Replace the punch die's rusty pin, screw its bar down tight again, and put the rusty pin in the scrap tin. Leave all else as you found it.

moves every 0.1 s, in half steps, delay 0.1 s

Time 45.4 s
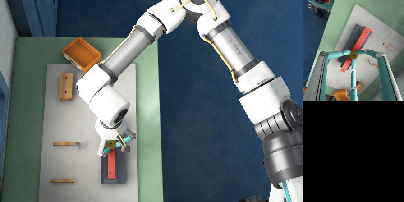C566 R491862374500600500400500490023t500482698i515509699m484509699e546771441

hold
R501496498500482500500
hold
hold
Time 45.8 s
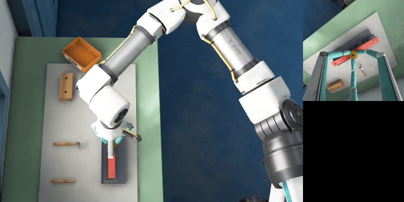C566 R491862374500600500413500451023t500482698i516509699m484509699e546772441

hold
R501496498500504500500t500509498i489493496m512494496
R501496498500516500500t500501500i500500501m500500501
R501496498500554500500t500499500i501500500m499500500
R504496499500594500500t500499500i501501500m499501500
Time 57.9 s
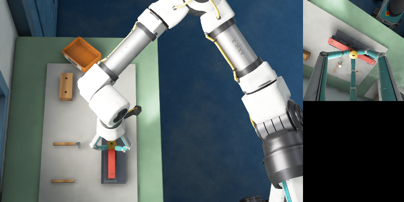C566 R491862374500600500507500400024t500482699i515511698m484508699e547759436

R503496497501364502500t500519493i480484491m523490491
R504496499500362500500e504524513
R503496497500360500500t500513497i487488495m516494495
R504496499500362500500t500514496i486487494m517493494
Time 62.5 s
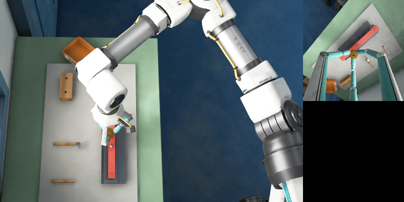C566 R489856384500600500403500475023t500482699i516509699m484508699e551773444

R472516632502570499500
R475528627502572499500
R477548612502570501500
R481570595502566501500
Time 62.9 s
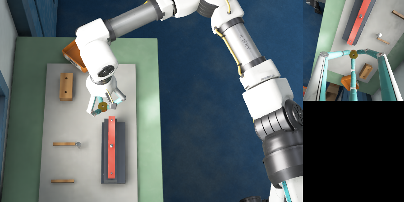C566 R484859403501600499401501511023t500482699i516509699m484508699e560779450

R486586568502554501500e504532507
R492588546502540501500e496520499
R498574523502524501500e493510498
R500554508
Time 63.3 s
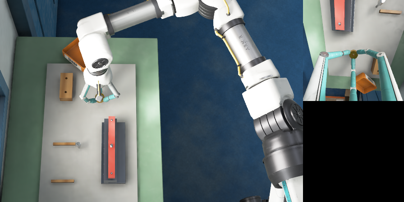C566 R481874418501600500411501545023t500482699i516509699m484508699e562784452

R502534499
R501520498500500500500
hold
hold
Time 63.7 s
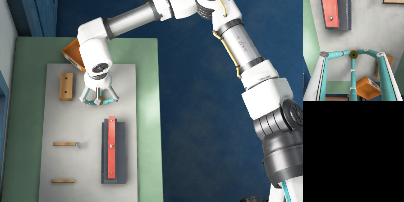C566 R481880419501600500412500548023t500482699i516509699m484508699e560784451

R504498499
Ri479486491m522488491
hold
hold
Rt500509498i489493496m511493496
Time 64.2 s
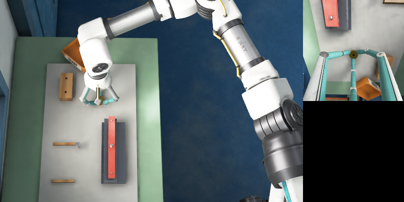C566 R481881419501600500412500547023t500482699i516509699m484508699e560784451

R501498498500498500500t500499500i499500500m500499500
Ri501501500m499500500
R501496498500500500500t500499500i501501500m499500500
R504482499t500498500i502501500m499501500
R504466499t500497500i502501500m498501500
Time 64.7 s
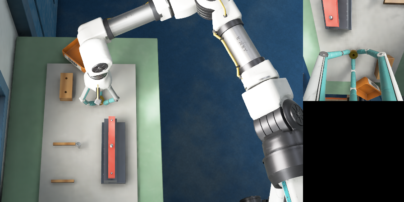C566 R481881419501600500412501547028t500480699i518510699m482509699e560784451

R503446497t500493500i506503500m494504500
R504432491500498500500m494504500
R505416474500490500500t500496500
R510404454500482500500
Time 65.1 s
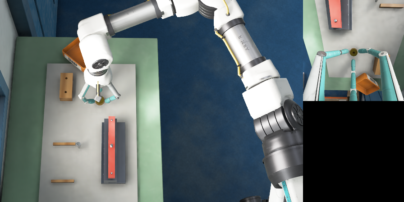C566 R481875419500600500412500547037t500475699i522513699m478512699e562783452

R517406425500472500500
R522420400500464500500m500501500
R527446380500460500500e467466478
R528468370500460500500e457464471
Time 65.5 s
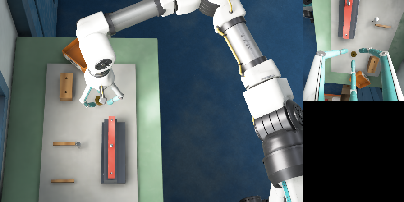C566 R482860410500600500407500537043t500472699i524514699m476513699e561778451

R531490365500460500500e449466464
R529504365499462498500t500499500e443466460
R526512383499466498500
R522514407500474500500
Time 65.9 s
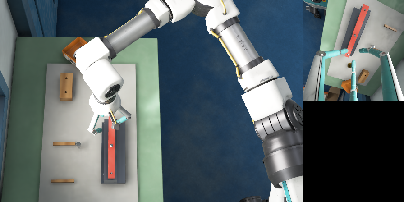C566 R487856386500600501401500511043t500472699i524514699m476514699e552771445

R515510442498484501500
hold
hold
hold
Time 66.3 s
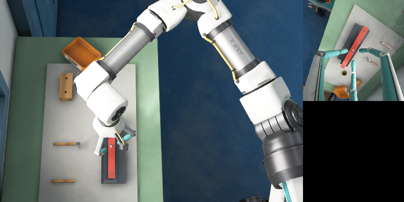C566 R490858374500600501400500500044t500471699i524514699m476514699e546768440

hold
hold
R501508498
R501518498
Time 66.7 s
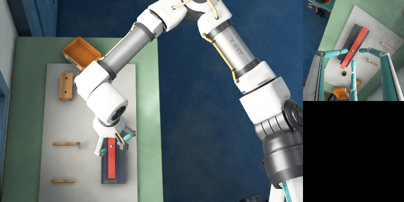C566 R490858374500600500400500499044t500471699i524514699m476514699e546768440

R503530497
R504536499
R504534499500498500500
R502528499
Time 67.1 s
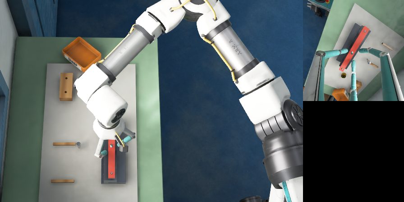C566 R490863374500600500400500499044t500471699i524514699m476514699e545769440

R501516498
hold
R501500498
hold
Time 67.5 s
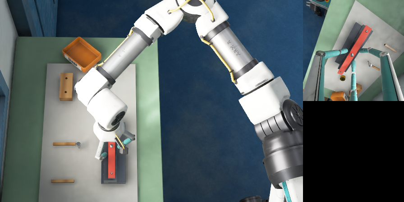C566 R490867374501600500400501499044t500471699i524514699m476514699e545770439

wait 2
Rt500502500i499499500m502499500
Rt500507500i494497500m506496500
Rt500511500i491495500m510494500
Rt500501500i499500500m501499500
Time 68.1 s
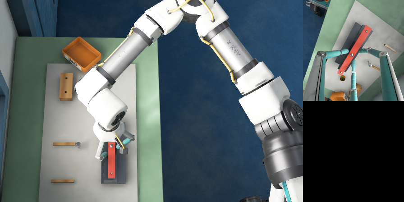C566 R490867374500600500400500499035t500476699i521512699m480512699e545770439

Rt500505498i494496498m506496498
Rt500507498i491495497m509495497
Rt500509498i490494497m511494497
Rm506495498
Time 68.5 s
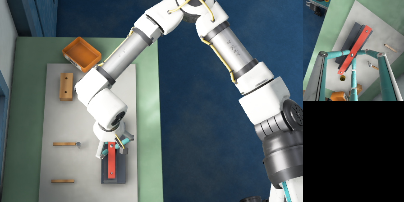C566 R490867374500600500400500499022t500480698i513509697m487509698e545770439

R504496499t500509498i498495499m502494499
R504490499i499494500m501494499
R504482499t500508498
R501474498
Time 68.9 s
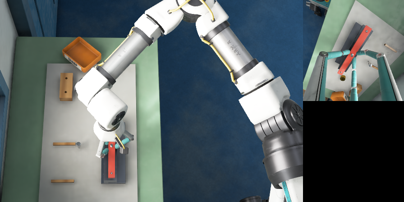C566 R490867374500600500400500499020t500480699i512509698m489509698e545770439

R501468498i498493498m500493499
R501460498
R497454497i499494499e505498503
R466458491
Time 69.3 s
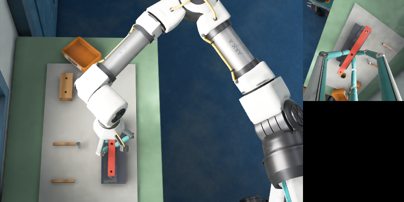C566 R490862374500600500400500499020t500480699i512508698m488508698e546768440

R431470484i501494499m500494499
R398486476
R382500470
R380516471e424508430
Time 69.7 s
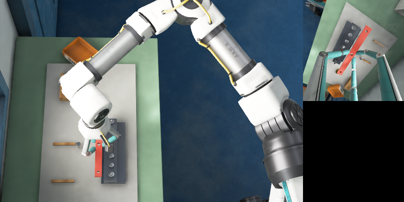C566 R478857371501600500400501499020t500480699i512508698m488508698e540766434

R385532474e427522431
R402552477
R422568482
R449576487
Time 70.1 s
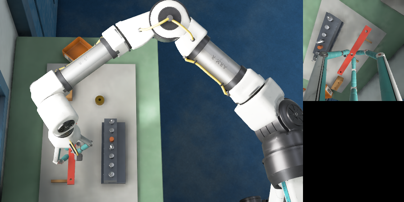C566 R459863367501600500400501499020t500480699i512508698m488508698e527767422

R467576493
R482566497
R493552498
R501534498e491508490
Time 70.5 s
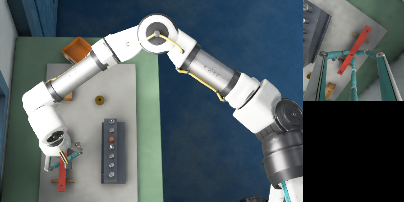C566 R452876366501600500400501499020t500480699i512508698m488508698e521773415

R501518498e497496490
Re498496492
hold
R504498499
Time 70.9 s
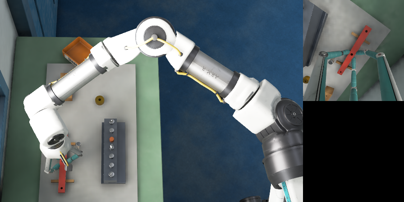C566 R452880366500600500400500499020t500480699i512508698m488508698e520773414

hold
hold
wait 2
R504500501
Ri501494500m499494500
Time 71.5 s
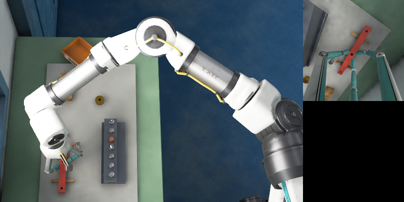C566 R452880366500600500400500499020t500480699i512508698m488508698e520773414

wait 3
Rt500505499i500497500m499497500
Rt500501500i500500499m500500499
Rt500499500i501500500m499500500
R502498499t500498500i502501500m498500500
R502482499t500498500i503501501m497501501
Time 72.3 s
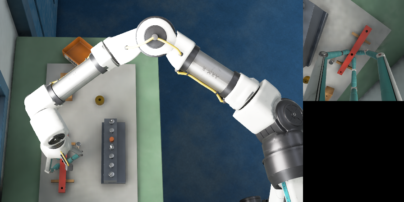C566 R453880366500600500400500499021t500479699i512509698m488509698e520773414

R504460499500502500500t500497500i503501500m496501500
R510432499501510502500t500495500i507503501m492504501
R520412505501520502500t500496500i507503501m493503501
R541394514500544500500t500499500m494502501
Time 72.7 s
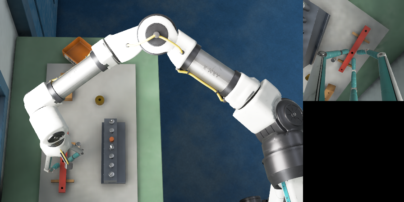C566 R453875366500600500400500500031t500475699i517511698m483511698e521771415

R567388523500568500500
R594404532500586500500i501500500e575456568
R617432540500592500500i501500500m499501500
R634468548499594498500
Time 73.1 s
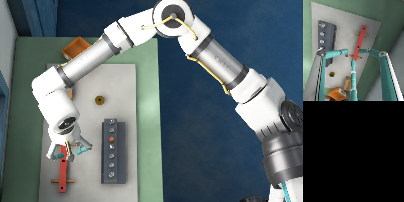C566 R462858370499600500406499533039t500473699i522513699m478513699e531761423

R638494549499592498500
R624508543499580498500
R600514532501564498500
R561510518501540498500
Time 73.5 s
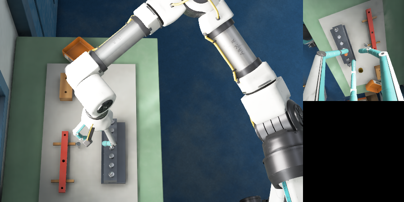C566 R484855378499600500435499576040t500473699i522513699m477513699e548760438

hold
R511500501
hold
hold
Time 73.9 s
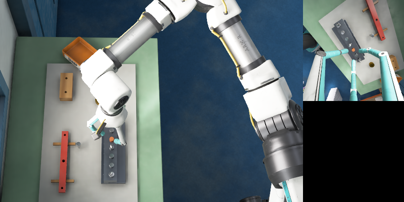C566 R491857381499600500449500586040t500473699i522513699m477513699e553762442

hold
R501510498t500504500i496498500m504498500
R499522496
R499530496t500504500i496498500m504498500
R499530498t500504500i496498500m504497500
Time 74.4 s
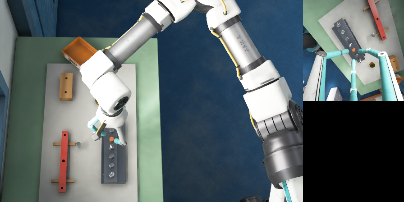C566 R492858381500600500449500586034t500477699i520512699m480512699e552762441

R502530499t500504500i496498500m504497500e495522505
R504530499t500500501i500499500m500499500
R503530497t500504499i495497498m506497498
R503528497t500502500i499499500m501500500
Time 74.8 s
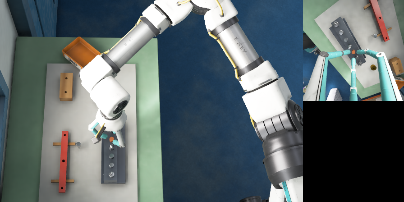C566 R491863381500600500449500586025t500481699i516509699m484509699e550764441

R501522498t500503499i497498499m504498499
R501518498t500506498i493496498m507496498
R502510499t500500501i501501501m499501501
hold
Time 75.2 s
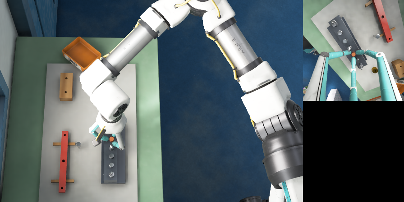C566 R491868380500600500449500586019t500483699i513508698m487508698e549765441

Ri505503502m495503502
Rt500499500
Ri501500500
R501498498
Rt500505500i496497500m505497500
hold
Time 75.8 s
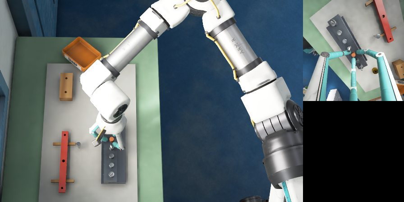C566 R491869381500600500449500586023t500483700i515509700m485509700e549766441

Rt500505500i495498500m505497500
Rt500505500i495498500m505497500
Rt500503499i497499499m503498499
Rt500506497i493495496m508495496
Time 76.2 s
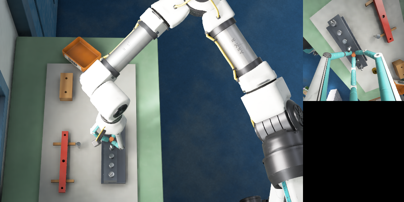C566 R491869380500600500449500586012t500488700i511506700m489506700e549766441

Rt500510495i488493494m513492493
Rt500510496i488493495m513492494
hold
Ri488493495m513492495
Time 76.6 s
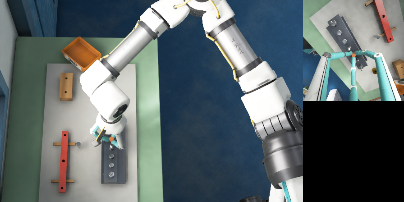C566 R491869380500600500449500586009t500489699i510505699m490506699e549766441

R501494498i487493495
R501486498t500510497m514492494
R501476498
R504468499i486492495m515492494
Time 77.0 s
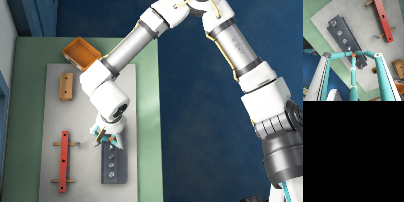C566 R491868380500600500449500586009t500489699i510506699m490506699e549765441

R504456499
R504444499t500511496i486492494m515491493
R500430506501502502500
R497420519507506509500
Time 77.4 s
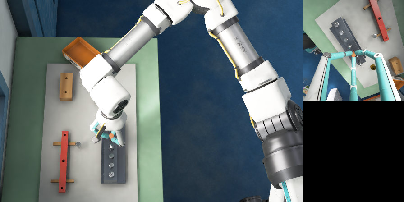C566 R491861381500600500449500586009t500490699i510506699m491506699e551764441

R491428548514512521500
R484448579522522535500e561522541
R478472608527528546500t500512496i484491493m517490493
R473486621529532554500
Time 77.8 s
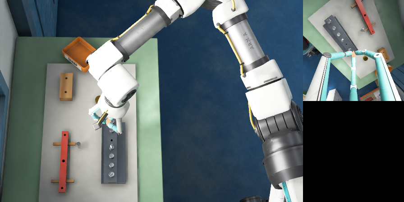C566 R488850390487599509457486589009t500490699i510506699m491506699e558763445

R471496626527532553500
R469506627520532550500
R465516628514532544500
R465526628506530538500e568734521
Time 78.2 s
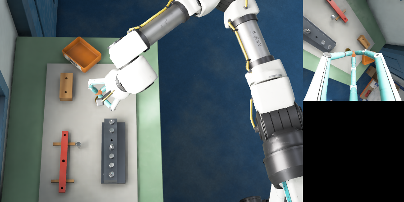C566 R481850413462589526482465592009t500490699i510505699m491506699e571778455

R465534628502530531500e563714501
R465540630497530526500
R468542633496532522500
R468544633493530521500
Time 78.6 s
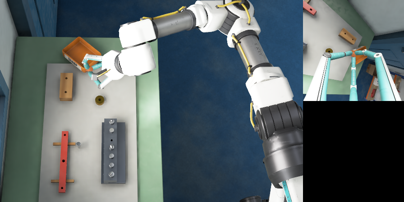C566 R474854432452582532501464593009t500490699i510505699m491506699e582813457

R470542623493526519500
R474536603492522517500
R483524573495516514500
R492512539
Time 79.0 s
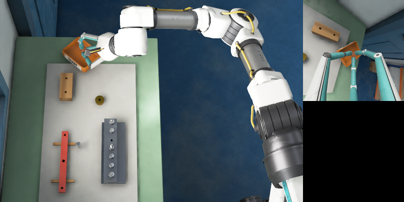C566 R468861454449578536520470593009t500490699i510505699m491506699e588826455

hold
R501496502
hold
hold
hold
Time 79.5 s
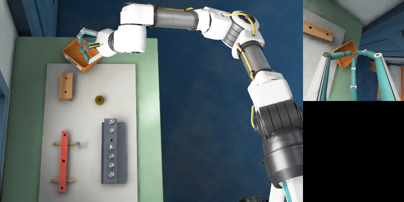C566 R467863459448577537524472593009t500490699i510505699m491506699e589828454

hold
R501494498
hold
hold
R501496498
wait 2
R501510498
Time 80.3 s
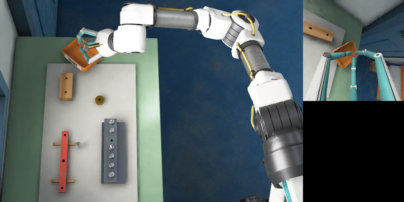C566 R467863459448577537524472593009t500490699i510505699m491506699e589828454

R499522498
R499534498
R499536498
R502534499
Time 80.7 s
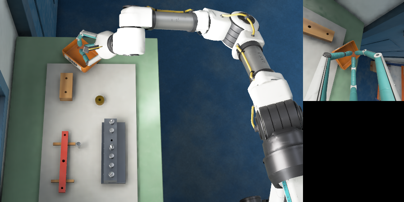C566 R466867459448577537524472593009t500490699i510505699m491506699e589829454

R502530499
R502526499
R501520498
hold
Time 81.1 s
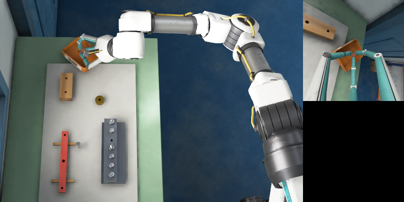C566 R466873459448577537524472593009t500490699i510505699m491506699e590831453

hold
R503498497
hold
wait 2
Rt500506498i492495497m509496497
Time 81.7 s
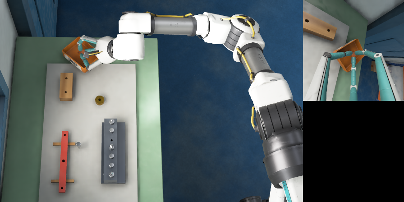C566 R466874459448577537524472593009t500490699i510505699m491506699e591831453

R502496499500498500500t500499500i500500501m500500501
Ri501500500m499500500e501510496
R502496499500500500500t500498500i501501500m499500500
Rt500498500i501501499m499501499
